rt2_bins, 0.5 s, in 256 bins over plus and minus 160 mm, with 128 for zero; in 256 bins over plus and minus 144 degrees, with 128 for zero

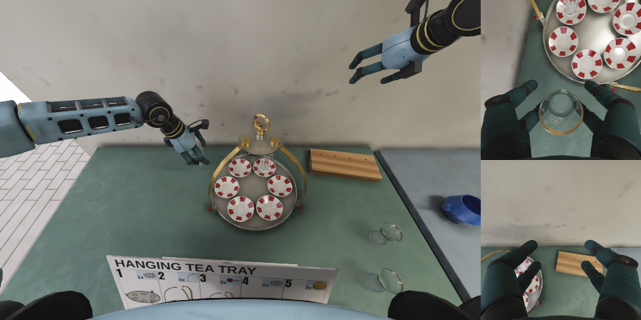R 581 -331 412, 64 1 -76, 1 -100 -1, 68, tips 19 -42 131, 19 42 131, -19 40 131, -19 -40 131. L 519 138 167, 18 -29 -94, -96 -25 -10, 67, tips 18 42 131, 19 -42 131, -19 -26 133, -19 27 132. Base. Head 0 52. Camera 129 -1 634, 61 0 -79, 0 -100 0

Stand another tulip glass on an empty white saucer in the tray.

0 128 128 128 128 128 128 100 128 128 128 128 128 128 128 128 128 128 128 128 165 80 102 122 132 113 101 128 128 128 128 128 128 128 128 128 128 128 128 128 128 128 128 128
